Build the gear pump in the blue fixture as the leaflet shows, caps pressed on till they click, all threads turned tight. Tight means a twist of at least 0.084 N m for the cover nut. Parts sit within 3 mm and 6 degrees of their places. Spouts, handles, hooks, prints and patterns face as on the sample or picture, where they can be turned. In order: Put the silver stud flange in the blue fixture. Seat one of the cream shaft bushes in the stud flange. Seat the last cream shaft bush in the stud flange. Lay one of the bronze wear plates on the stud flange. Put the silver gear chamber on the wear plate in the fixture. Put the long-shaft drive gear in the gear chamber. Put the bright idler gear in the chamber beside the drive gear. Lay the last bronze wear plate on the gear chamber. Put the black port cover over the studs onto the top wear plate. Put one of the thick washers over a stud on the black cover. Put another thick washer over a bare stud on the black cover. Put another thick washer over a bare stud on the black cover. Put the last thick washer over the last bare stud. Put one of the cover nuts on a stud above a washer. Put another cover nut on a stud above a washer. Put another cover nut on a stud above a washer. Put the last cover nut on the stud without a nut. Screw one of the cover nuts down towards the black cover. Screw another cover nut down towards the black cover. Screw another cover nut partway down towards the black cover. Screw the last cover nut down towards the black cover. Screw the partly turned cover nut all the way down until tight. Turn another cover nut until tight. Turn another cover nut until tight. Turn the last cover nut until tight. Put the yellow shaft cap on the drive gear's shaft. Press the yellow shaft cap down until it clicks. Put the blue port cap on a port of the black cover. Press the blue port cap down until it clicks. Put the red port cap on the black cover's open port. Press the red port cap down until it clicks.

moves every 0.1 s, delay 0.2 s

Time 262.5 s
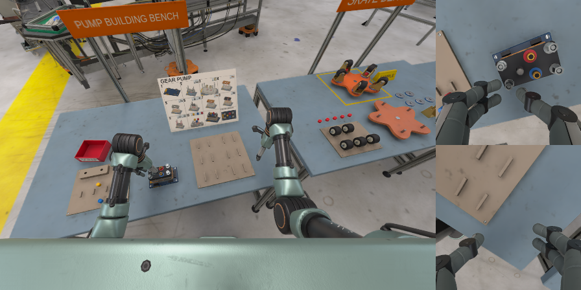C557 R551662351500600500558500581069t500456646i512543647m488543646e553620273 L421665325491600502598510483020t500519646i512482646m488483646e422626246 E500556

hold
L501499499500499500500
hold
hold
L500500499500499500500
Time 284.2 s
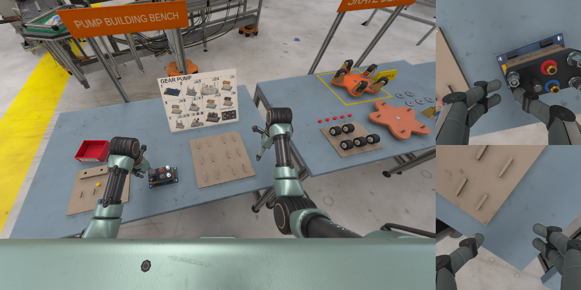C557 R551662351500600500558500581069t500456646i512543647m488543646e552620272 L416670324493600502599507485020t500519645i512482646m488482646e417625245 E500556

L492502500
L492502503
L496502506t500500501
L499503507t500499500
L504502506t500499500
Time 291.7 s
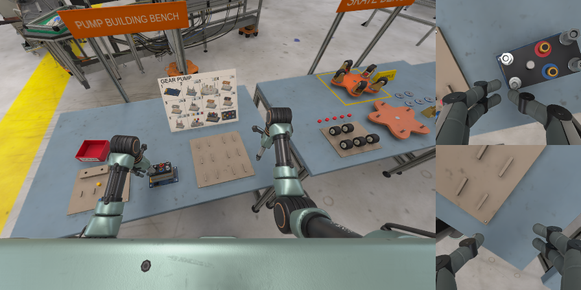C556 R552662351500600500558500581069t500456646i512543647m488543646e553620274 L417671325493600500599507484010t500509642i512482646m488482646e418625247 E500556

L495500495t500514505
L493499499t500512504
L493499504
L494499508
L498500511t500501500
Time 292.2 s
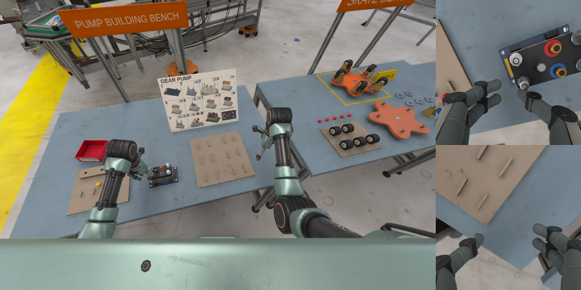C556 R552662351500600500558500581069t500456646i512543647m488543646e553620273 L414671323493600501598507484025t500524647i512482646m488482646e414624245 E500556

L501501514t500499499
L504503514t500497499
L507503514t500497500
L509505510t500498501
L509506506t500501502
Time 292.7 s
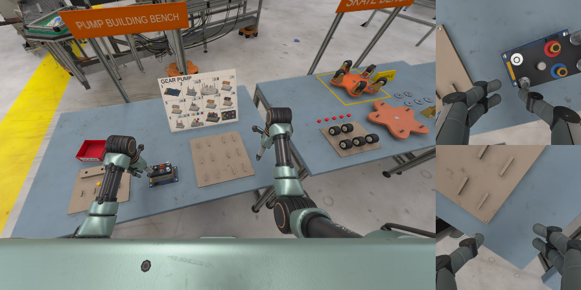C556 R551662352500600501558500581069t500456646i512543647m488543646e552620275 L415670328494600500598506483018t500518644i512482646m488482646e415624250 E500556

L508507500
L507506497t500508503
L511505498501499502500t500511504
L515504501502500503500t500512504
L515502503t500514505
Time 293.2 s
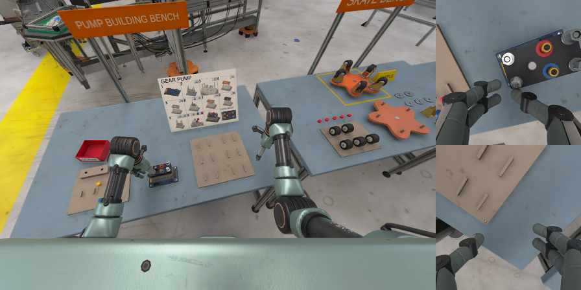C556 R552662351500600500558500581069t500456646i512543647m488543646e553620274 L418671325491600500598509484012t500511643i512482646m488482646e420626247 E500556

L508502503
Lt500503501
Lt500501500
L499500497
L500495497t500501500
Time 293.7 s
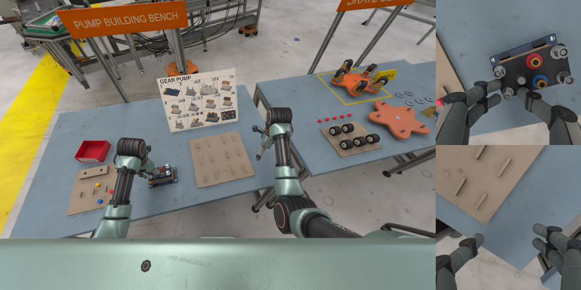C557 R551662351500600500558500581069t500456646i512543647m488543646e552620273 L421671325490600502598510484022t500521646i512482646m488482646e424627246 E500556

L502489498500501501500t500499500
L505487500500510501500t500498499
L508489500500522500500
L510493500500537500500t500498499
L511497500500548500500
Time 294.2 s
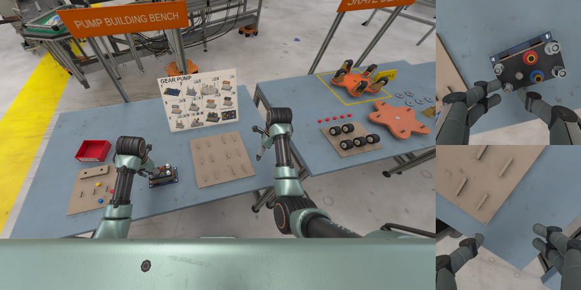C557 R551662351500600500558500581069t500456646i512543647m488543646e553620273 L422667325490599503595510471021t500520646i512482646m488482646e425627246 E500556

L513499501500554500500
L514500501500556500500
L515499501500555500500
L515500501500556500500
L515500502500555500500
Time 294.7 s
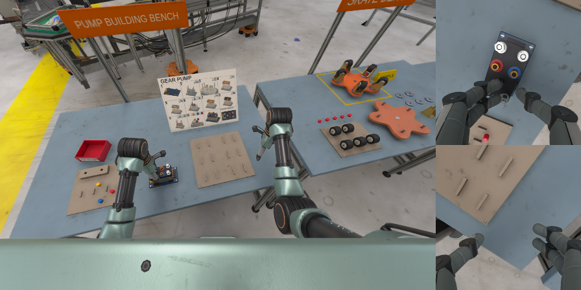C557 R551662351500600500558500581069t500456646i512543647m488543646e553620273 L429667326497599509535510407020t500519645i512482646m488482646e428628243 E500556

L514500502500557500500
L514499502500556500500
L514500501500556500500
L512501501500551500500
L508503500500541500500
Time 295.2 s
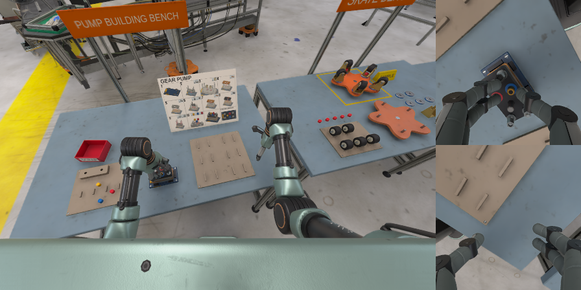C557 R551662351500600500558500581069t500456646i512543647m488543646e553620273 L437667328507600507435510425020t500519645i512482646m488482646e432628246 E500556

L506507500500526500500
L505510500500511500500
L503507499
hold
L500500499
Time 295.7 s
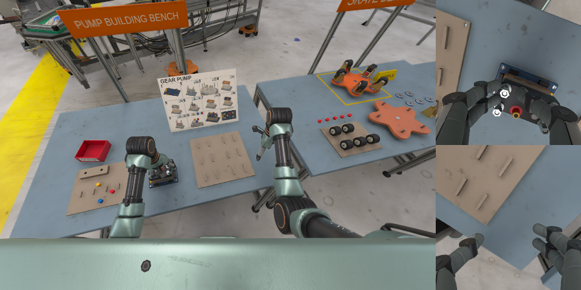C557 R551662351500600500558500581069t500456646i512543647m488543646e553620273 L440671328509600505415510449020t500519645i512482646m488482646e434628247 E500556

hold
L501499500
L506497504500500502500
L511496509499500503500
L509496511
L504498511
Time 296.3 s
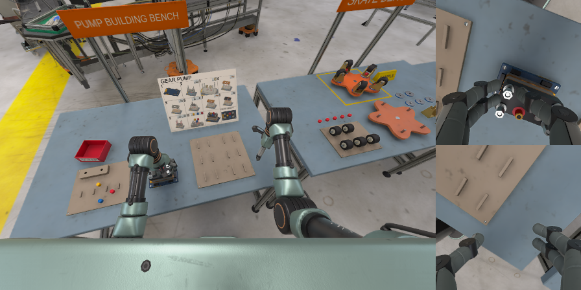C557 R552662351500600500558500581069t500456646i512543647m488543646e553620273 L442670330506600504415507448022t500522646i512482646m488482646e438628249 E500556

L504499510
L507499508t500493499
L510499504t500492498
L513499499t500490498
L513499493t500490497
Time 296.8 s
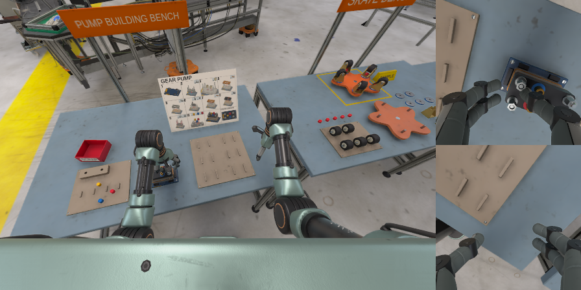C557 R552662351500600500558500581069t500456646i512543647m488543646e553620272 L444670334505600504414507449025t500524647i512482646m488482646e442627254 E500556

L511499488t500491497
L504500486t500496499
L499500488500500500500t500500501
L493500492t500504501
L491500496t500505501
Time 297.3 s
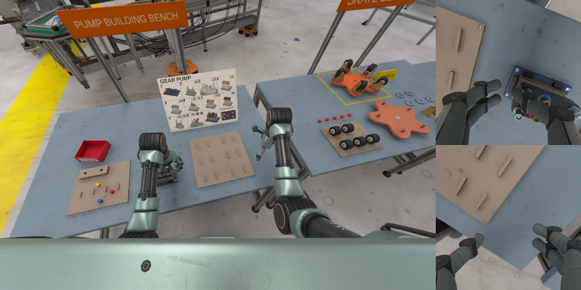C557 R551662351500600500558500581069t500456646i512543647m488543646e552620273 L446670330506600504414507449015t500514644i512482646m488482646e444627250 E500556

L490499500t500506501
L489499505t500508502
L489499509t500510503
L490501511t500513504
L494502511t500515505
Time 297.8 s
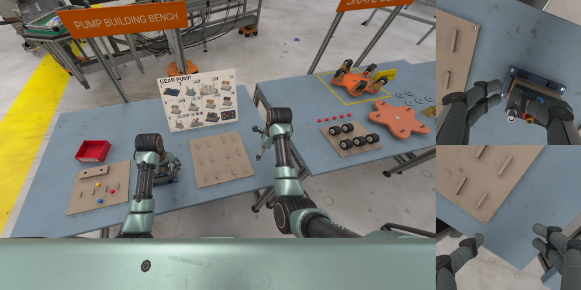C556 R551662351499600500558500581069t500456646i512543647m488543646e551620273 L443669331506600504415507449012t500511642i512482646m488482646e439627251 E500556

L498504510t500516506
L502504506t500516505
L505504502
L506505497t500512504
L504505494
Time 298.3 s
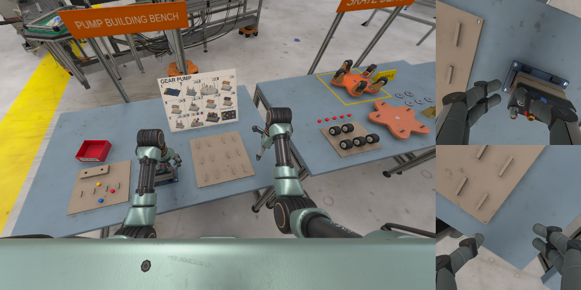C556 R551662352500600500558500581069t500456646i512543647m488543646e552620274 L445669334505600504415507448022t500521645i512482646m488482646e442627255 E500556

L500504492t500506502
L495502492t500503501
L491500494t500500501
L489499496t500498500
L489499500t500497499
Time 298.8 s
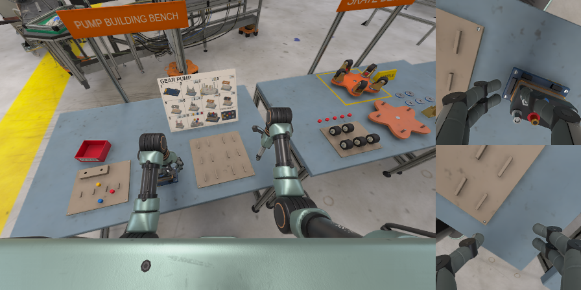C557 R551662351500600500558500581069t500456646i512543647m488543646e552620273 L446670330506600503415507448027t500526648i512482646m488482646e443627250 E500556

L490499505t500497499
L493499509t500495498
L497499510t500495498
L502499510t500493498
L507499508t500493498
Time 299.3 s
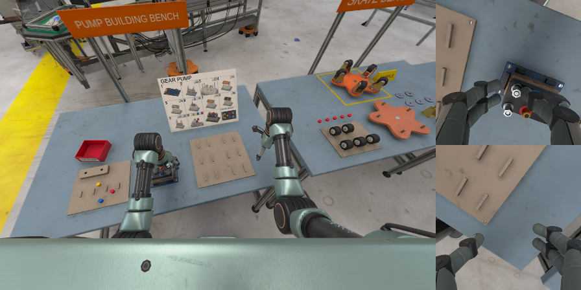C557 R552662351500600500558500581069t500456646i512543647m488543646e553620273 L442670332506600504415507448025t500525647i512482646m488482646e439627252 E500556

L511498504t500492498
L513498499t500490497
L513499493t500489497
L511499489
L506500486t500496499
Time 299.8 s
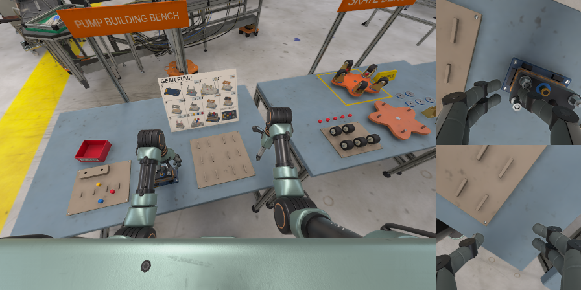C557 R552662350500600500558500581069t500456646i512543647m488543646e553620272 L446670333506600504414507449015t500515644i512482646m488482646e443627253 E500556

L500499488t500500501
L494500491t500504501
L491500496t500505501
L490500501t500506501
L488500504t500508502
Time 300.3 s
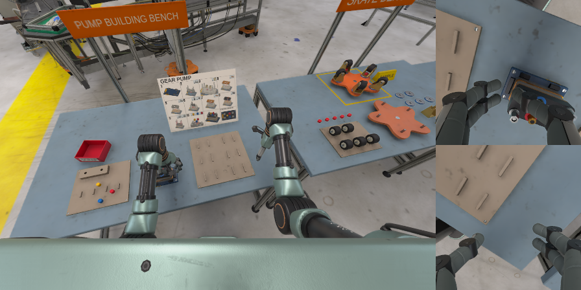C557 R551662351500600500558500581069t500456646i512543647m488543646e552620273 L445670330506600504414507449013t500513643i512482646m488482646e443628249 E500556

L485500500501500499500t500510503
L483502496502500498500t500513504
L485502495t500515505
Lt500509503
L499499499t500499500
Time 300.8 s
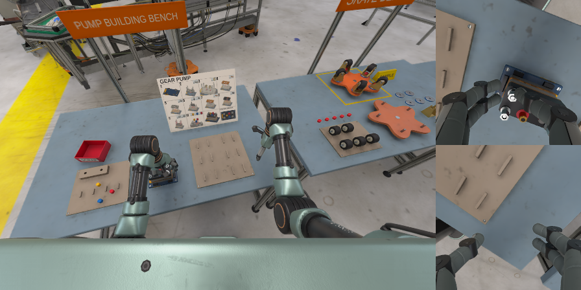C557 R552662351500600500558500581069t500456646i512543647m488543646e553620273 L441670329508600505415510449024t500523646i512482646m488482646e436628248 E500556

L501499499t500497500
L502499500t500496499
L505499503499500501500
L508498507499500502500
L506498510499500502500
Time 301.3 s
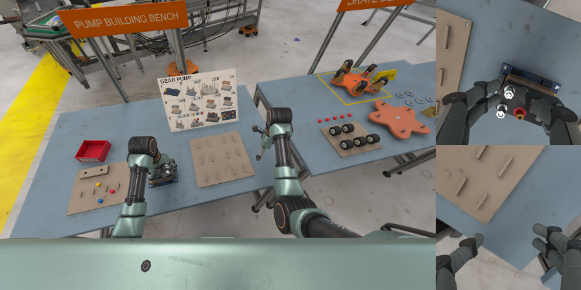C557 R551662351500600500558500581069t500456646i512543647m488543646e553620273 L441670330507600504415508449021t500520646i512482646m488482646e436628248 E500556

L503499511
L504499510t500496499
L507499508t500494499
L511499504
L513499499t500491498
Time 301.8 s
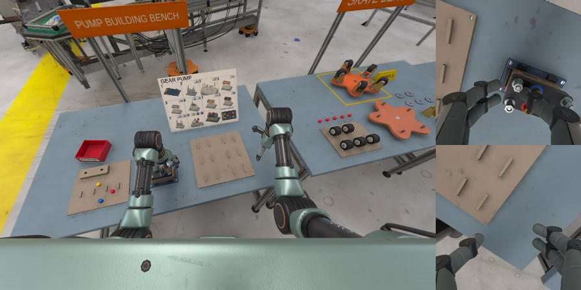C557 R552662351500600500558500581069t500456646i512543647m488543646e553620273 L443670334505600504414507449025t500524647i512482646m488482646e440627254 E500556

L513499493t500491497
L510499489t500493498
L505500486t500497499
L499499488
L494500492t500503501
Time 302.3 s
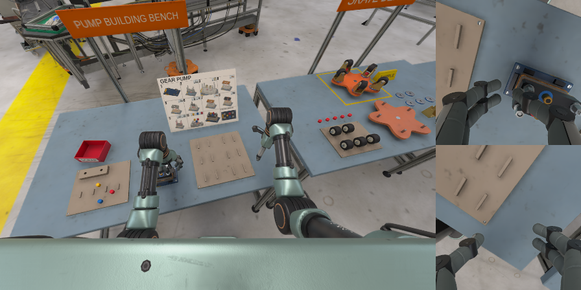C557 R551662351500600500558500581069t500456646i512543647m488543646e552620272 L446670332506600504414507449015t500514644i512482646m488482646e444627251 E500556

L491500496t500504501
L490500500t500506502
L488500504t500508502
L489499509t500511503
L490500512t500514504
